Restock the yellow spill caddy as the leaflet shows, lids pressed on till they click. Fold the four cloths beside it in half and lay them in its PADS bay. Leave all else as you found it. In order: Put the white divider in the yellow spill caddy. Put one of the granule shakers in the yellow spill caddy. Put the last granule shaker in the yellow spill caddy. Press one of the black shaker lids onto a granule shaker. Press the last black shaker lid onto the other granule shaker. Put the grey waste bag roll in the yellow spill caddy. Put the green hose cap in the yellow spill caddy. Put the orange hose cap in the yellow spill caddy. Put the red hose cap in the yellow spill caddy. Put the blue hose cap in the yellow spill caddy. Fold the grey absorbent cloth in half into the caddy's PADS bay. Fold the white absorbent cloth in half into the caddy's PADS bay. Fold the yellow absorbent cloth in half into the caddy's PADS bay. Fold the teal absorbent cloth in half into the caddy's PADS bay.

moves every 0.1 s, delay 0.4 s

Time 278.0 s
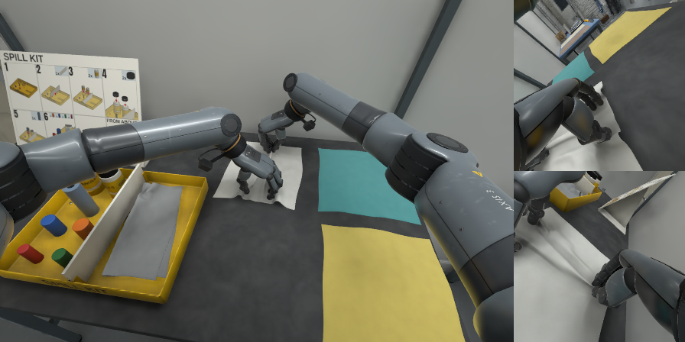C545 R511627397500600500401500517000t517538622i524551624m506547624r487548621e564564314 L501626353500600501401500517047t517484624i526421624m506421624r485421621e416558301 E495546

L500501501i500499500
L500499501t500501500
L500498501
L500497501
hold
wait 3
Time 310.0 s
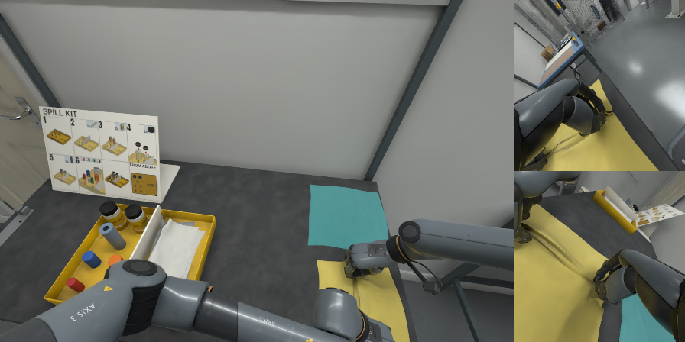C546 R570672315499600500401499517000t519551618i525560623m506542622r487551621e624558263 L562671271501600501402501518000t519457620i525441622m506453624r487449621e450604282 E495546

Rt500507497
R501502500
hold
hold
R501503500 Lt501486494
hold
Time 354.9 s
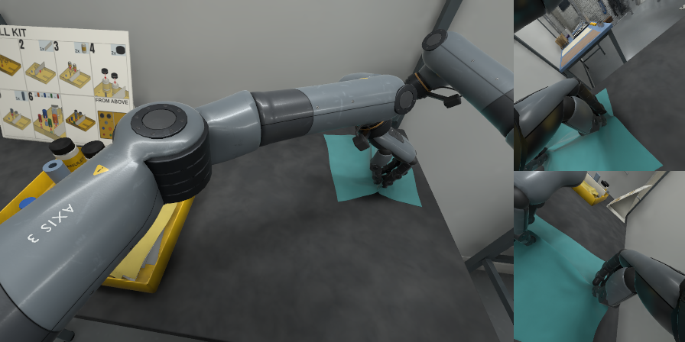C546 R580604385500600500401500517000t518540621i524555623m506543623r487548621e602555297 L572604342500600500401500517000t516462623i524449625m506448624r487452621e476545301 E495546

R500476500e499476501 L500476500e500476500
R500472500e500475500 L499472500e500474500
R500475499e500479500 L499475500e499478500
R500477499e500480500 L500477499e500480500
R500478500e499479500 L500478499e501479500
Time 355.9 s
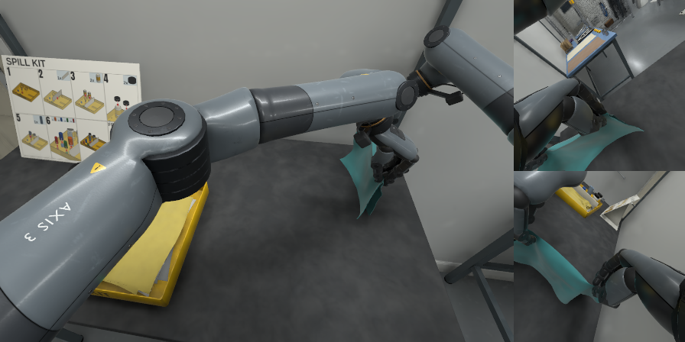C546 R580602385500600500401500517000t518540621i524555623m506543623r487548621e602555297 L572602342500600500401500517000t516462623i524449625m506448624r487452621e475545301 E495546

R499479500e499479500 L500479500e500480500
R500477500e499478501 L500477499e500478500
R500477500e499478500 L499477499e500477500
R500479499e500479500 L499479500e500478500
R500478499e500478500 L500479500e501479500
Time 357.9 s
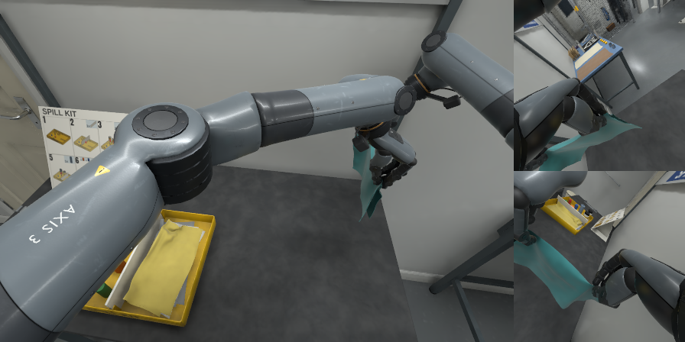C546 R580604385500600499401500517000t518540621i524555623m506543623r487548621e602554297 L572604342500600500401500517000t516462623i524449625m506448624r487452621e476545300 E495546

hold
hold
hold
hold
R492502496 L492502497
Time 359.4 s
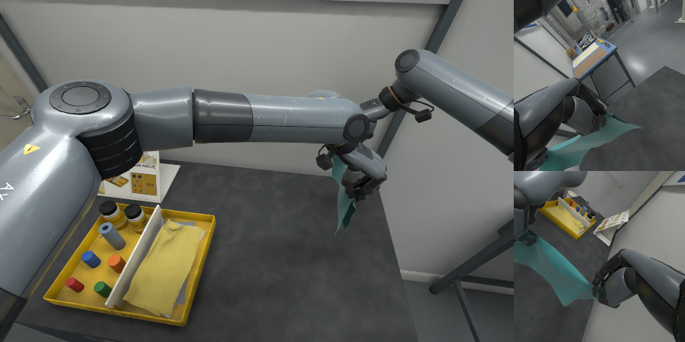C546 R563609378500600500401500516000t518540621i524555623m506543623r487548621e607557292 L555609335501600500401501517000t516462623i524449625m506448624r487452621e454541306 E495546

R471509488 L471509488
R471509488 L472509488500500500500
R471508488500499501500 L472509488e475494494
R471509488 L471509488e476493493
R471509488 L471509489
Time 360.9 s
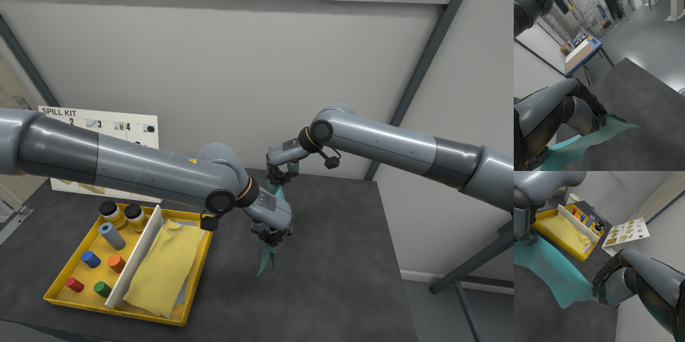C546 R514624358499600500401500514000t518540621i524555623m506543623r487548621e602564295 L507624315500600500401500515000t516462623i524449625m506448624r487452621e410534296 E495546

R472509487 L472509488
R472509487 L472510488
R471509487 L471510488
R471509488 L471510487
R471509488 L471509488
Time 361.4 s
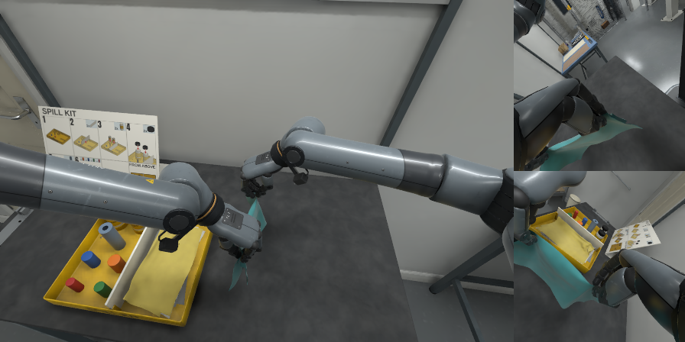C546 R498630352500600500401500514000t518540621i524555623m506543622r487548621e596568299 L491629309500600500401500514000t516462623i524449625m506448624r487452621e398534287 E495546

R471509489 L471509489e484499478
R471510490 L471510491e486498479
R471510493 L471510494e488500480
R470510496 L470510496e489503480
R470510498500500500500 L469510499e490501482
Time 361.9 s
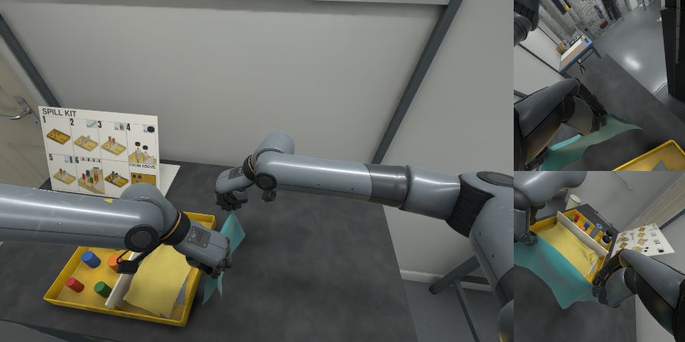C546 R482635345500600500401500514000t518540621i524555623m506543622r487548621e587574303 L475635302500600500401500514000t516462623i524449625m506448624r487452621e387536276 E495546

R470510500 L470511501
R470511502 L470512502
R471512503 L471511504
R471512504 L471511505
R471513505 L471513504
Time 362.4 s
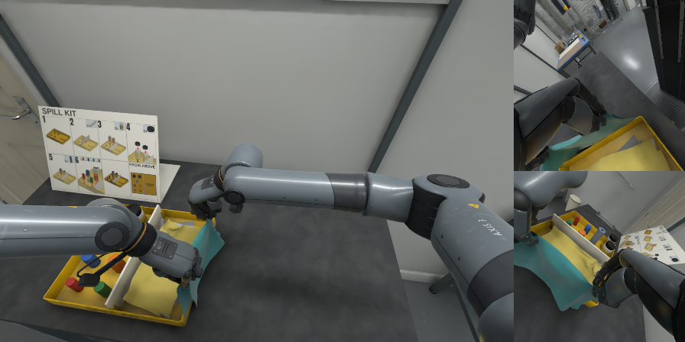C546 R466640342500600500401500514000t518540621i524555623m506543622r487548621e573579306 L458640299500600500401500515000t516462623i524449625m506448624r487452621e381536265 E495546

R472514504 L472514504
R472515504 L472515504
R473515504 L473516505
R473516504 L474517504
R475516504 L475517504e500507502
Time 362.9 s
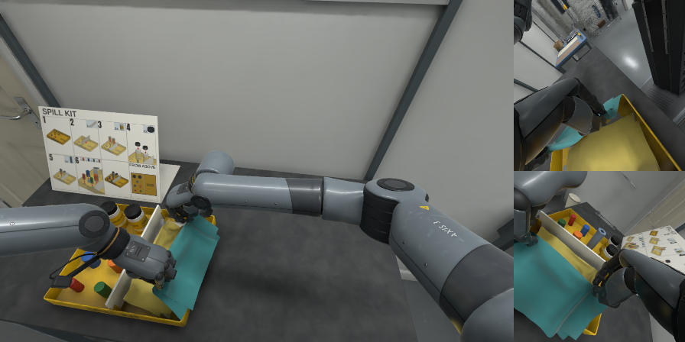C546 R449647344500600500401500514000t518540621i524555623m506543622r487548621e556582307 L442647301500600500401500515000t516462623i524449625m506448624r487452621e378539259 E495546

R481513503 L481514503e501505504
R488508502 L489509501e501502503
R495503501 L495504500
R499500500 L499501500
hold
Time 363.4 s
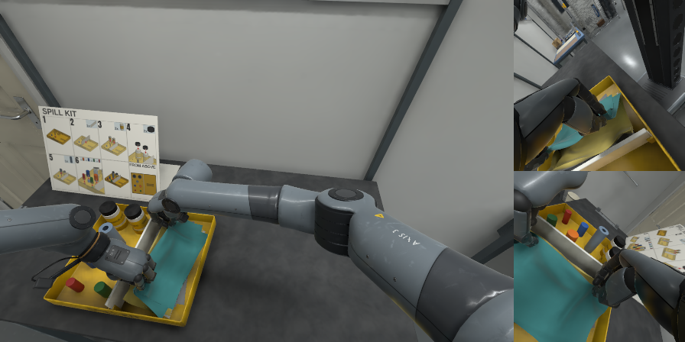C546 R435656346500600500401500514000t518540621i524555623m506543622r487548621e536584304 L428656304500600500401500515000t516462623i524449625m506448624r487452621e377543258 E495546

hold
hold
hold
hold
R502502500 L502501500
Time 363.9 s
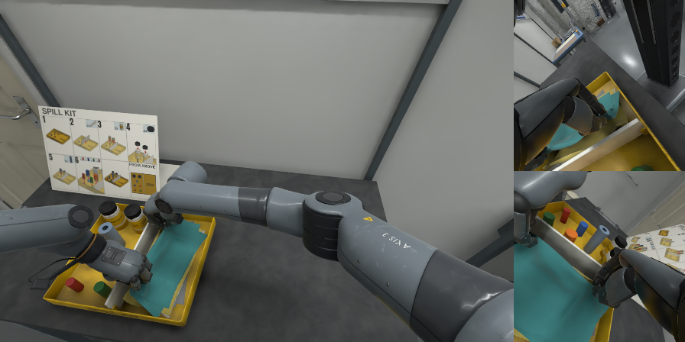C546 R432657347500600500401500514000t518540621i524555623m506543622r487548621e530584302 L425658304500600500401500515000t516462623i524449625m506448624r487452621e377543259 E495546

R503503500 L504502500
R504504500 L505503500
R504504500 L504503500
L503502500
L501501500
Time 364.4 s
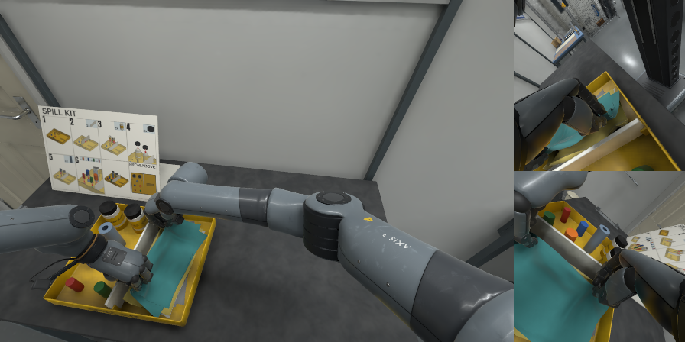C546 R433658347500600500401500514000t518540621i524555623m506543622r487548621e531584302 L426658304500600500401500515000t516462623i524449625m506448624r487452621e377544259 E495546

hold
hold
R501500500 Li499516494
Rt500505498i500498499m500505500r500505500 L501499500t502488496i499508497m500500499r500495501
R502500500t499495501i501506501m500512502r499514501 L502499500t501501499i501493500m500491500r499488501
Rt498487502i501512502m500522502r498517500 L502500500t501510500i501486500m500486500r499485500
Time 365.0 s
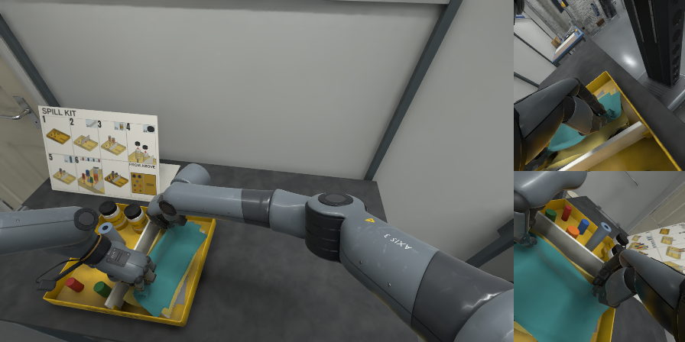C546 R434659347500600500401500514000t518540621i524555623m506543622r487548621e532585302 L427660304500600500401500515000t516462623i524449625m506448624r487452621e378545260 E495546

R502500499t498485503i501512502r499512500 L502500499t501513501i501486499m500486501r499485499
Rt499490502i501507501m500513501r499509499 Li501487499r499491499
R501500500 L501500500t500505501i501494500r500495500
R501500500r500503500 L502500500r500498500
hold
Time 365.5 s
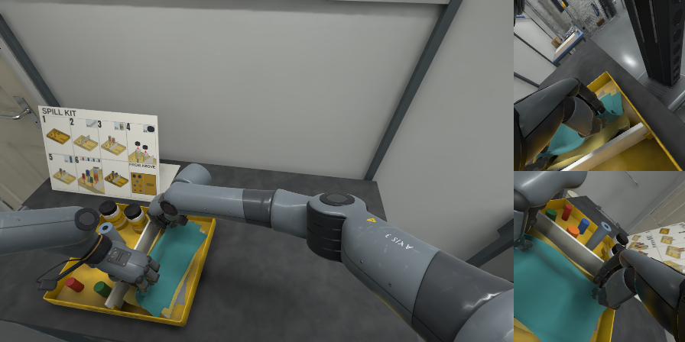C546 R435659347500600500401500514011t517533622i525563624m506559624r486562621e532585302 L428659304500600500401500515011t517467623i525441625m506438624r486440621e378544260 E495546

hold
hold
R500495500 L500496500
R500491500 L500492500
R501490500 L501490500
R501490500e504493505 L502490499
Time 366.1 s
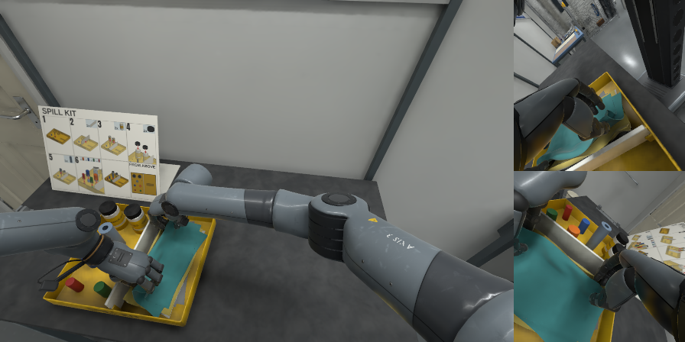C546 R435659347500600500401500514025t516526624i525567625m506567625r486568621e533585302 L428659304500600500401500515026t517475624i525432625m506433625r486432621e378545260 E495546

R500490500 L501490499
R500490499 L501490500
R502487499 L504487499
R504483500 L506483499
R505481499 L507481499
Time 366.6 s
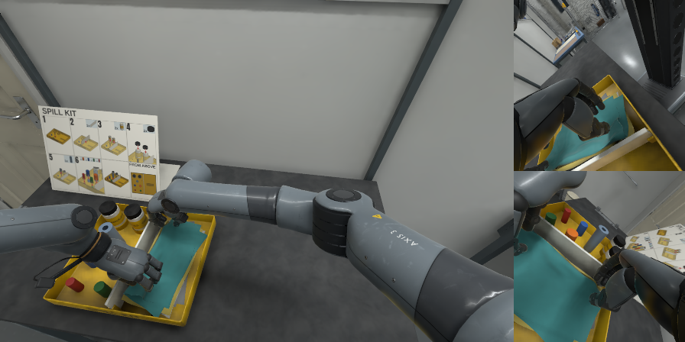C546 R435655347500600500401500514025t517526624i525567625m506567625r486568621e535584304 L429656304500600500401500515026t517475624i525432625m506433625r486432621e377542259 E495546

R505480499 L508481499
R504480499 L508481498
R504482499 L507483499
R503490499 L504490499
hold
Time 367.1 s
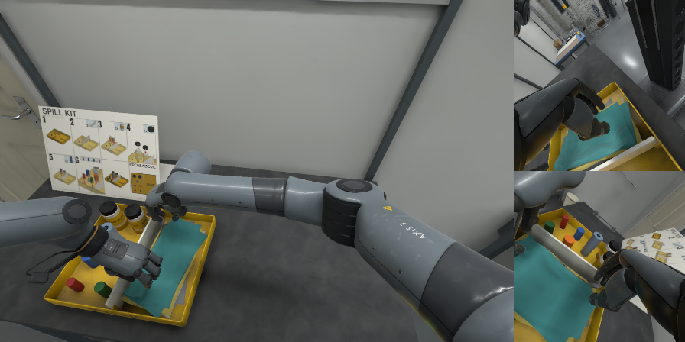C546 R437648347500600500401500514025t517526624i525567625m506567625r486568621e540581306 L431648303500600500401500515026t517475624i525432625m506433625r486432621e376539255 E495546

hold
hold
R502505500t500506500i500496500m500494500r500495500
R505510499
R507514499i500495500m500494500r500495500
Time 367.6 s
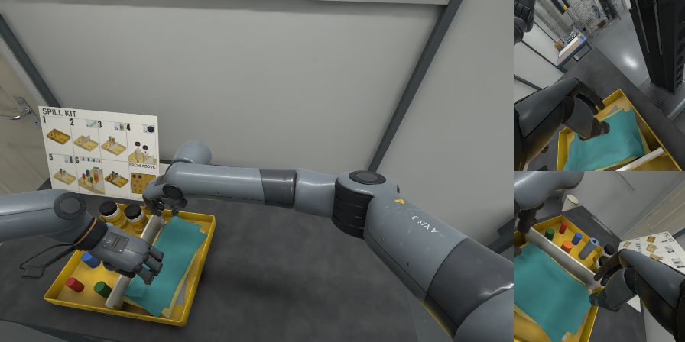C546 R438641346500600500401500514025t517526624i525567625m506567625r486568621e543579308 L434641303500600500401500515026t517475624i525432625m506433625r486432621e376536252 E495546

R508517499t500504500i500495500r500496500
R509519499t501504499i500498499m500498499
R509519499t500501500i500499500m500499500
R508519499t501505498i500497499m500498499r500499500
R508519499t501511497i499493499m500496499
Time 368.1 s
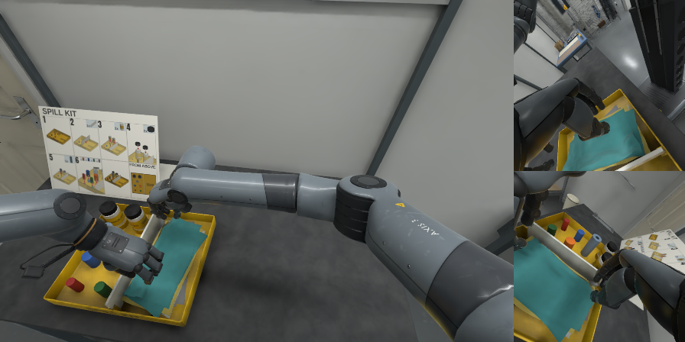C546 R440645346500600500401500514014t517531624i525563625m506561625r486563621e544581308 L434641303500600500401500515026t517475624i525432625m506433625r486432621e376536252 E495546

R508518499t500499500i500501500m500499500
R507518499t500504499i500499499m500499499
R506519499t499493502i500503501m500502501e499504498
R505519499
R503514499m500502501
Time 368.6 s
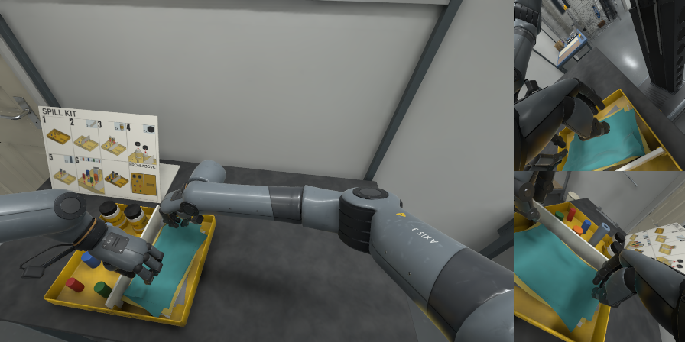C546 R445656345500600500401500514000t518540621i524557623m506558624r486560621e547585305 L434641303500600500401500515026t517475624i525432625m506433625r486432621e376536252 E495546

R501509499
R500504500
hold
hold
hold
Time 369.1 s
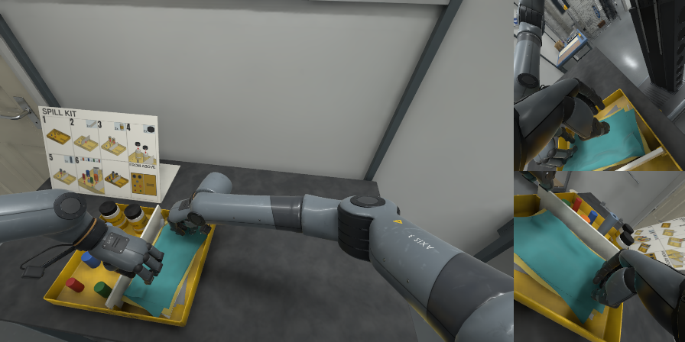C546 R447665345500600500401500514009t517534623i525560624m506559625r486560621e547588304 L434641303500600500401500515026t517475624i525432625m506433625r486432621e376536252 E495546

R500500500
R500501500
R500502500
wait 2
R500500500
R500501500
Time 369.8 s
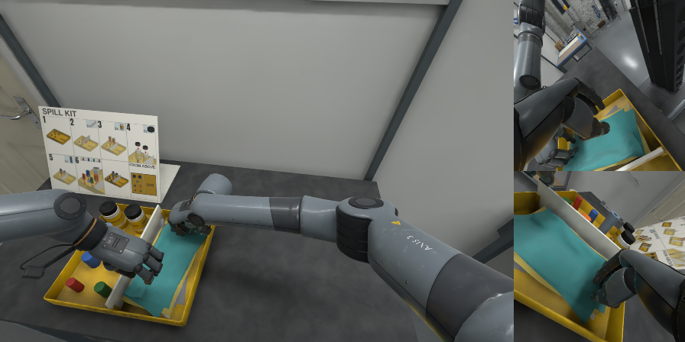C546 R447666345500600500401500514009t517534623i525560625m506560625r486560621e546589303 L434641303500600500401500515026t517475624i525432625m506433625r486432621e376536252 E495546

hold
hold
hold
R500501500
hold
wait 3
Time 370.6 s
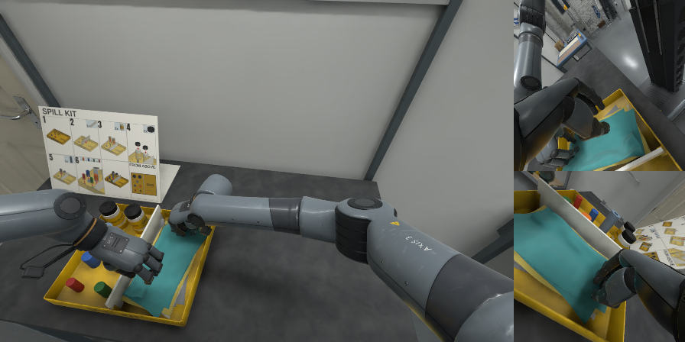C546 R447667345500600500401500514009t517534623i525560625m506560625r486560621e546589303 L434641303500600500401500515026t517475624i525432625m506433625r486432621e376536252 E495546

R500501500
R500502500
hold
R501501500
hold
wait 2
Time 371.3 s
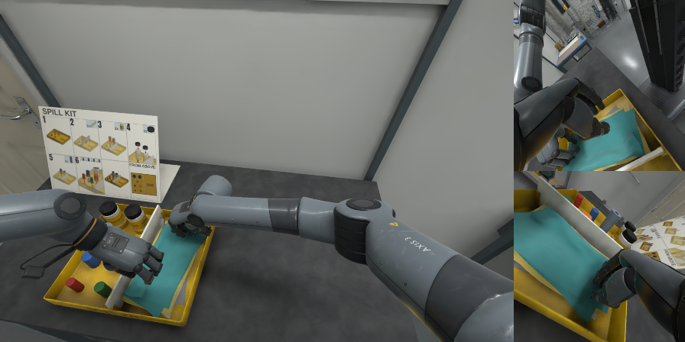C546 R447668345500600500401500514009t517534623i525560625m506560625r486560621e545589303 L434641303500600500401500515026t517475624i525432625m506433625r486432621e376536252 E495546

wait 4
R500501500
hold
R500500499
hold
hold
R501500499
hold
R502500498
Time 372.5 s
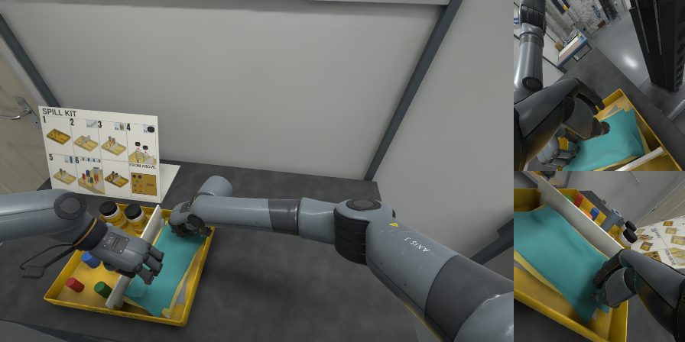C546 R447668345500600500401500514009t517534623i525560624m506560625r486560621e545590303 L434641303500600500401500515026t517475624i525432625m506433625r486432621e376536252 E495546

R502500497
hold
R501500498
R502500498
R502500498
R502500498
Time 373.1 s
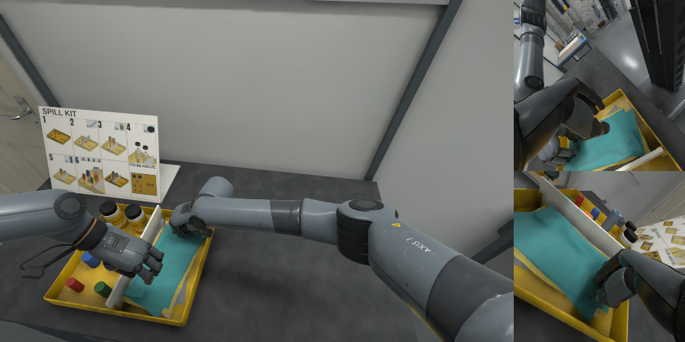C546 R448668344500600500401500514009t517534623i525560625m506560625r486560621e547590303 L434641303500600500401500515026t517475624i525432625m506433625r486432621e376536252 E495546

R502500498
hold
hold
hold
hold
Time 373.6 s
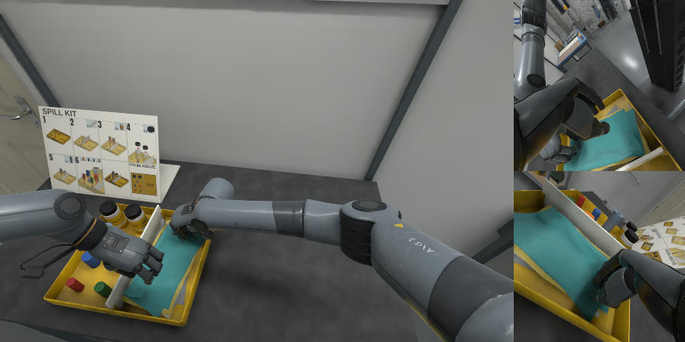C546 R449668343500600500401500514009t517534623i525560625m506560625r486560621e548590303 L434641303500600500401500515026t517475624i525432625m506433625r486432621e376536252 E495546

hold
R501500499
R501500498
R501500497
R501500497
R502500497
R502500497
R502500498
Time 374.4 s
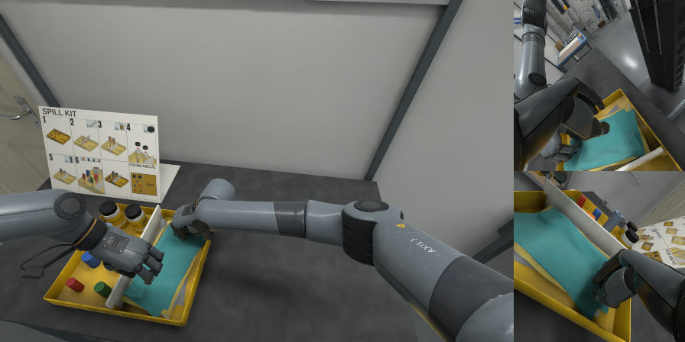C546 R449668343500600500401500514009t517534623i525560625m506560625r486560621e549590303 L434641303500600500401500515026t517475624i525432625m506433625r486432621e376536252 E495546

R501500498
R501500497
R501500497
hold
hold
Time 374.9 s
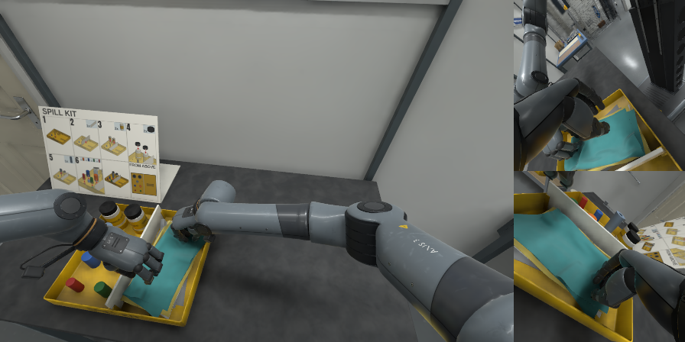C546 R450668341500600500401500514009t517534623i525560625m506560625r486560621e550591302 L434641303500600500401500515026t517475624i525432625m506433625r486432621e376536252 E495546

hold
R500498500
R500496500
R500495500
R500494500
R501491501
